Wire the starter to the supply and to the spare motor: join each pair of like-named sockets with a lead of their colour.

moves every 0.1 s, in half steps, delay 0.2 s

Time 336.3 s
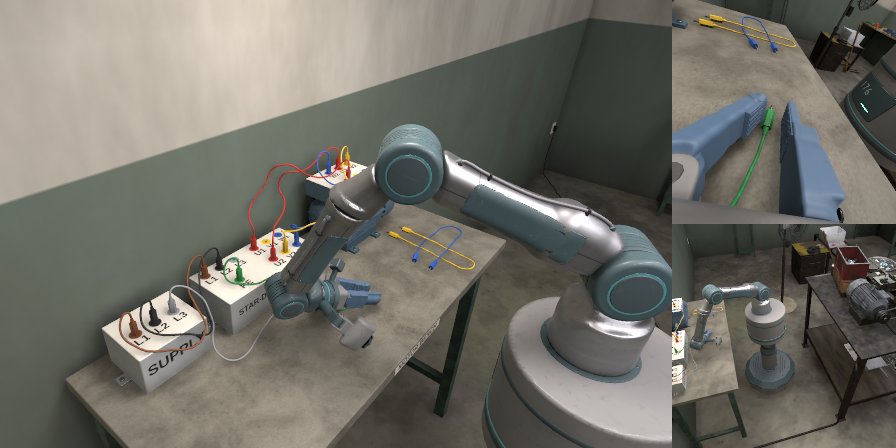C531 R536672460579539547551498414021e537569419

R503508500
R503510500
R503508500
R503506500
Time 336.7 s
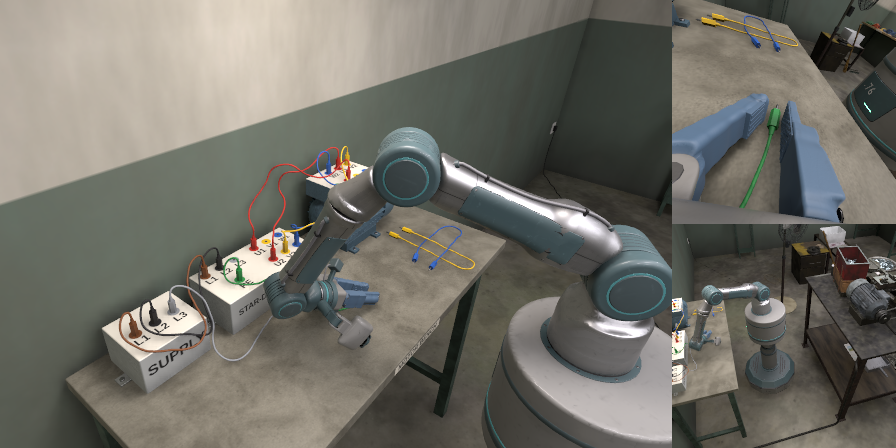C531 R535674461579539547551498414021e537570420

hold
R503502500
hold
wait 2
R503502500499500502479
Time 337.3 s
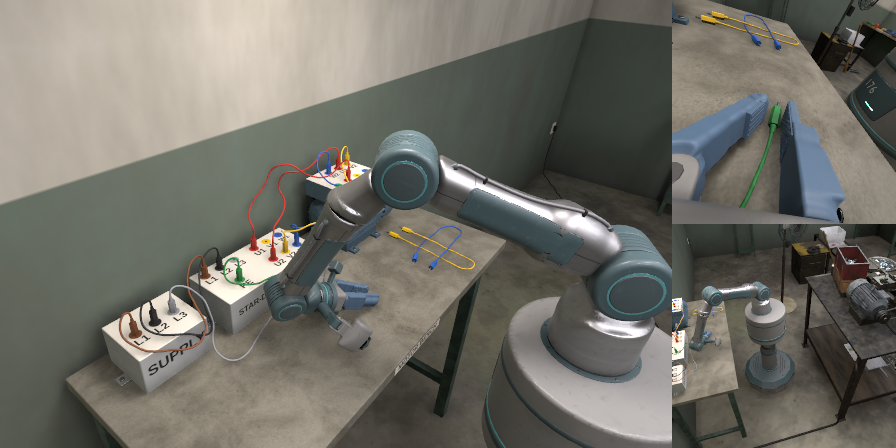C531 R535675461579539547551498414021e536572420

hold
hold
hold
hold
hold
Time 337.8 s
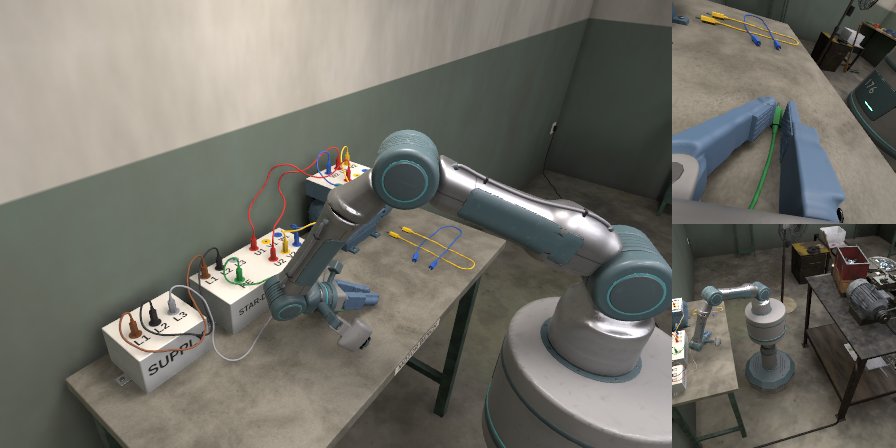C531 R535675461579539547551498414011e536572420

R496492492
R483474479
R468448458501502506500
R455424442504508512500
